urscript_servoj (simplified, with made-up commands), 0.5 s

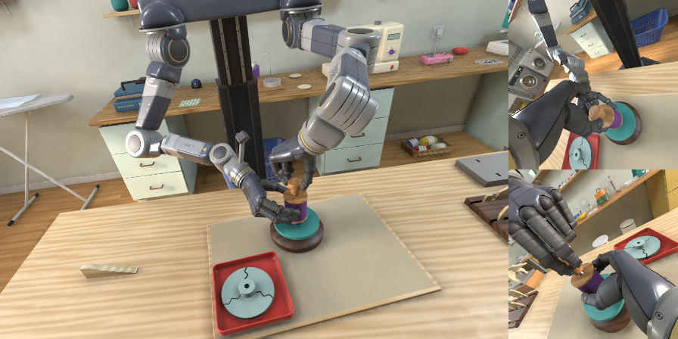R joints 53 32 -103 94 -29 -25 142, 531 25 104, 37 86 -34, 92 -40 0, 46, tips 16 16 124, 25 77 125, 7 77 125, -10 43 56, -22 41 51. L joints 1 86 -88 29 119 -106 -118, 532 29 175, 0 -1 -100, 86 51 -1, 26, tips 16 -25 124, 24 -66 125, 6 -66 125, -10 -43 56, -22 -42 51. Torso joints 594. Base. Camera 979 -120 542, -82 11 -57, 20 97 -11
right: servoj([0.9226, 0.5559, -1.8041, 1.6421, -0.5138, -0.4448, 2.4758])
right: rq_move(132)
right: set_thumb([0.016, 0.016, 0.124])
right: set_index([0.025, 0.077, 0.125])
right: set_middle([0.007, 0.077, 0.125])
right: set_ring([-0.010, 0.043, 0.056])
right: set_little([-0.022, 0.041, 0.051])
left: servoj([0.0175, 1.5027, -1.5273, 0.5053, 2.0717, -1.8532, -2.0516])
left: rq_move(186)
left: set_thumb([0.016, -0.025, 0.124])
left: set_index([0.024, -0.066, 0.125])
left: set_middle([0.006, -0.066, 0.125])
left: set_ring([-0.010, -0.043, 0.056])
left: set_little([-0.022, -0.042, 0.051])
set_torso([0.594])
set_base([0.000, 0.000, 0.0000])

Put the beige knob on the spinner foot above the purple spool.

right: servoj([0.9173, 0.5648, -1.8048, 1.6475, -0.5016, -0.4563, 2.4728])
right: rq_move(173)
right: set_thumb([0.015, 0.046, 0.116])
right: set_index([0.023, 0.062, 0.123])
right: set_middle([0.006, 0.063, 0.121])
right: set_ring([-0.011, 0.043, 0.055])
right: set_little([-0.021, 0.041, 0.051])
left: servoj([0.2414, 1.4980, -1.5309, 0.8347, 2.1288, -1.5418, -1.5609])
left: rq_move(154)
left: set_thumb([0.015, -0.020, 0.124])
left: set_index([0.024, -0.073, 0.125])
left: set_middle([0.006, -0.073, 0.125])
left: set_ring([-0.010, -0.043, 0.059])
left: set_little([-0.021, -0.041, 0.051])
set_torso([0.590])
set_base([0.000, 0.000, -0.0005])
